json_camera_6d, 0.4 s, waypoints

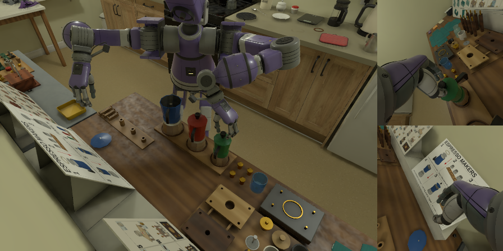R -373 -99 859, 0 71 70, -11 69 -71, 34, tips 15 23 124, 23 72 126, 6 72 125, -10 40 66. L 138 28 892, 2 71 71, -76 -44 47, 31, tips 15 -24 125, 23 -70 126, 7 -70 125, -10 -40 66. Base. Camera 832, 0 -72 -70
{"right": {"position": [-0.373, -0.099, 0.859], "rotation": [0.994, 0.079, -0.077, -0.110, 0.695, -0.711], "gripper": 0.034, "thumb": [0.015, 0.023, 0.124], "index": [0.023, 0.072, 0.126], "middle": [0.006, 0.072, 0.125], "ring": [-0.010, 0.040, 0.066]}, "left": {"position": [0.138, 0.028, 0.892], "rotation": [-0.646, 0.550, -0.529, -0.763, -0.443, 0.471], "gripper": 0.031, "thumb": [0.015, -0.024, 0.125], "index": [0.023, -0.070, 0.126], "middle": [0.007, -0.070, 0.125], "ring": [-0.010, -0.040, 0.066]}, "base": [0.000, 0.000, 0.000]}

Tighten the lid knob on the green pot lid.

{"right": {"position": [-0.372, -0.099, 0.859], "rotation": [0.994, 0.079, -0.077, -0.110, 0.695, -0.711], "gripper": 0.034, "thumb": [0.014, 0.022, 0.124], "index": [0.023, 0.072, 0.126], "middle": [0.006, 0.072, 0.125], "ring": [-0.010, 0.041, 0.065]}, "left": {"position": [0.139, 0.028, 0.893], "rotation": [-0.640, 0.561, -0.525, -0.768, -0.440, 0.466], "gripper": 0.026, "thumb": [0.015, -0.029, 0.125], "index": [0.023, -0.066, 0.126], "middle": [0.007, -0.067, 0.125], "ring": [-0.010, -0.040, 0.066]}, "base": [0.000, 0.000, 0.000]}
